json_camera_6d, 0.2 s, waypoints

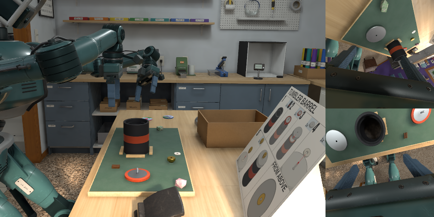R -161 -31 985, -1 97 24, 2 24 -97, 110. L -77 -59 1264, -12 90 -42, 60 -27 -76, 110. Base. Camera 408, 1 -97 -24
{"right": {"position": [-0.161, -0.031, 0.985], "rotation": [1.000, 0.008, 0.023, 0.020, 0.237, -0.971], "gripper": 0.110}, "left": {"position": [-0.077, -0.059, 1.264], "rotation": [0.793, 0.344, 0.503, 0.597, -0.270, -0.756], "gripper": 0.110}, "base": [0.000, 0.000, 0.000]}

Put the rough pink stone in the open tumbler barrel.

{"right": {"position": [-0.161, -0.031, 0.984], "rotation": [1.000, 0.009, 0.023, 0.020, 0.238, -0.971], "gripper": 0.110}, "left": {"position": [-0.061, -0.063, 1.241], "rotation": [0.809, 0.272, 0.521, 0.576, -0.185, -0.796], "gripper": 0.110}, "base": [0.000, 0.000, 0.000]}
